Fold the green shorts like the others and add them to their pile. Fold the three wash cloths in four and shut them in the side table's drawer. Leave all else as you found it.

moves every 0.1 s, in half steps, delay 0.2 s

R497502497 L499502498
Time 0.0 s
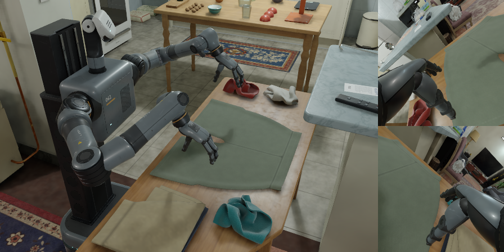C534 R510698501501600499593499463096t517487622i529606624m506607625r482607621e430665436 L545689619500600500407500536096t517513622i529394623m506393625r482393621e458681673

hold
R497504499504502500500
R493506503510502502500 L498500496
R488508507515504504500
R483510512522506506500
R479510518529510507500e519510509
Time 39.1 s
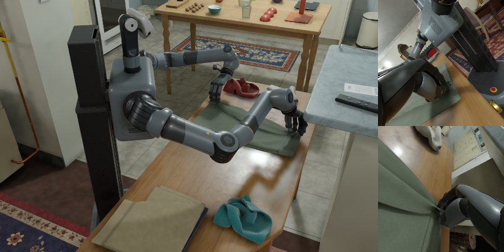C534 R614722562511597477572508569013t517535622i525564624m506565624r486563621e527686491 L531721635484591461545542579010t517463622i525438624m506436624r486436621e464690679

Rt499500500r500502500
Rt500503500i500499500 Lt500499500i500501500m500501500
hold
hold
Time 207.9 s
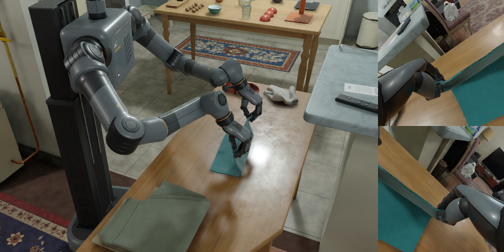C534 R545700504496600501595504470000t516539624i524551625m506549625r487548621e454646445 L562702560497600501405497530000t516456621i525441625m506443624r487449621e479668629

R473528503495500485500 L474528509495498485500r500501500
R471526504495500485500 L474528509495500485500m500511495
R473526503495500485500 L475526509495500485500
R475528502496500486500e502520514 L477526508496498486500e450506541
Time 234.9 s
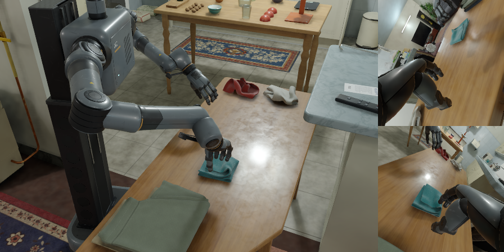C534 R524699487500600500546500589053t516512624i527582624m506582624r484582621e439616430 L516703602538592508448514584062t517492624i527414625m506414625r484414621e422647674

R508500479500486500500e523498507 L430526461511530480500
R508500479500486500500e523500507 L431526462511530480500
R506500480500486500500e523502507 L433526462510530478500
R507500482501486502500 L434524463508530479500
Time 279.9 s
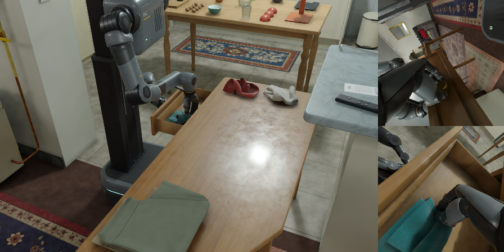C534 R497754651484592465539539583001t517541621i525558625m506560625r487556621e446681578 L467752674587530460542500591013t516471623i525437625m506445625r487447621e412654735

R504496509507500497500i500503500m500502500r500504500
R506494515507500497500t500486500i501507500m500507500r499508500
R508492518509500496500t500489499
R508488518509500496500t500498500
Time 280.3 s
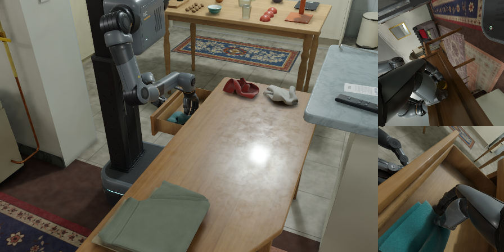C534 R498754652487595471540532586023t517526624i525566624m506565625r486565621e445681577 L467752674587530460542500591013t516471623i525437625m506445625r487447621e412654735

R508482514509500496500t500504500
R507472512509500496500
R505462511507500497500
R504456509507500497500
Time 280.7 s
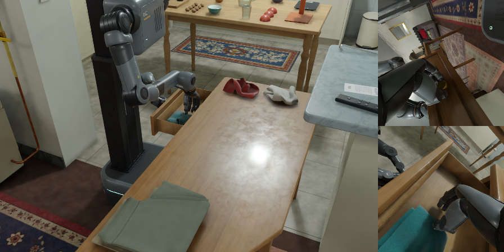C534 R500751656489597477541526588034t517520624i526570625m506570625r485570621e444681576 L467752674587530460542500591013t516471623i525437625m506445625r487447621e412654735

R503456507507500497500t500501500
R502462505505500498500
R502470504
R502484504
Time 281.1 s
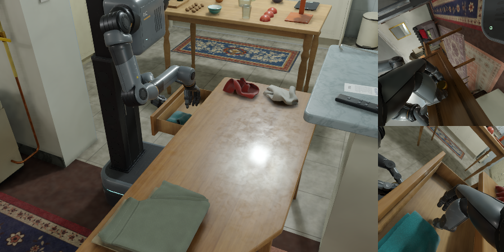C534 R501742658492598483542519589031t517523624i526570625m506570625r485570621e443680574 L467752674587530460542500591013t516471623i525437625m506445625r487447621e412654734

R501496502500500500500
R501500502
hold
hold
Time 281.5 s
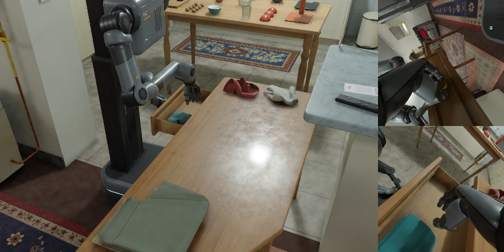C534 R501737658493598484542518589030t517523624i526570625m506570625r485570621e444680573 L467752674587530460542500591013t516471623i525437625m506445625r487447621e412654735

L495502502
L491502504t505468487i498520492m500509496
L487502506
L485502506
L484502507
L484502507
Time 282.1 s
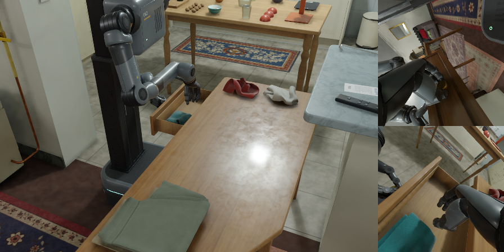C534 R501737658493598484542518589030t517523624i526570625m506570625r485570621e444680573 L466752674587530460542500591013t516471623i525436625m506445625r487447621e411654734

L485502506
L485502506
L485502506
L485502506
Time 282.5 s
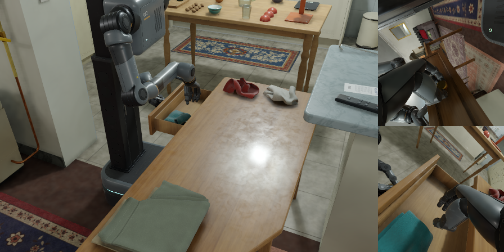C534 R501737658493598484542518589030t517523624i526570625m506570625r485570621e444680573 L464752675587530460542500591013t516471623i525436625m506445625r487447621e411653734

L485502506
L484502507
L484502507
L485502506
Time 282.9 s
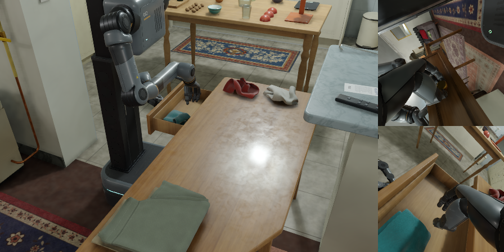C534 R501737658493598484542518589030t517523624i526570625m506570625r485570621e444680573 L462752676587530460542500591013t516471623i525436625m506445625r487447621e410652734

L485502506
L485502506
L488502503
hold
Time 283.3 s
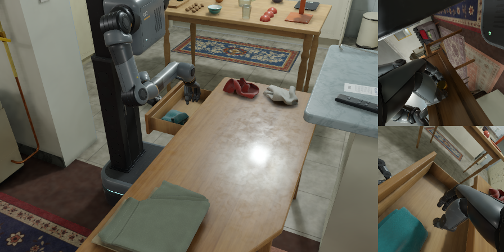C534 R501737658493598484542518589030t517523624i526570625m506570625r485570621e444680573 L459752677587530460542500591013t516471623i525436625m506445625r487447621e410652734

hold
R496500491504500498500t500498500i500502500m500502500r500503500
R493498479505500498500t500492500i501508500m500508500r499508500
R488498468507500497500t500491500i501509500m500509500r499509500
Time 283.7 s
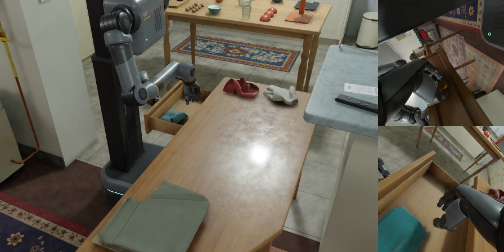C534 R501737658493598484542518589030t517523624i526570625m506570625r485570621e444680573 L458752678587530460542500591013t516471623i525437625m506445625r487447621e410651734

R484500463511500495500
R483500457513500494500
R483500455513500494500
R483504455515500494500
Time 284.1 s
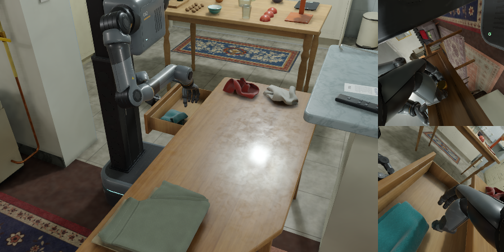C534 R499737652496599490542511590046t517516624i526578625m506578625r485578621e437678566 L458752678587530460542500591013t516471623i525436625m506445625r487447621e410651734

R482510460515500494500
R484520463515500494500
R486528469515500494500
R491534480513500494500
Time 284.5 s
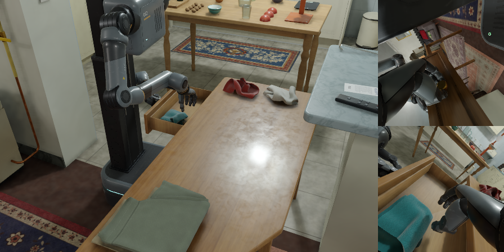C534 R495738642501600502542498591048t517515624i527579625m506579625r485579621e426671554 L458752678587530460542500591013t516471623i525437625m506445625r487447621e410651734

R496536491507500497500
R499540498
R501540502
R501536502
